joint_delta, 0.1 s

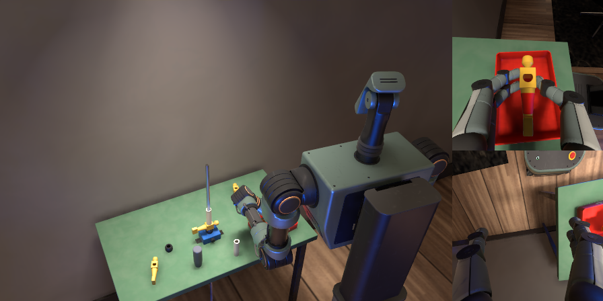R joints 0 -9 114 -10 -114 -94, 401 -202 153, 0 0 -100, 0 100 0, 126, tips 0 -75 146, 12 74 147, -12 74 147. L joints 2 -4 87 39 -84 4, 443 55 75, 8 -67 -74, -99 -11 0, 18, tips 0 18 145, 12 -18 147, -12 -17 146. Torso joints 735. Base. Camera -681 652 1422, 74 -25 -62, -32 -95 0

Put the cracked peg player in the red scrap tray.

L500501496501503497485t500463477i500532483m500529485 B500500500
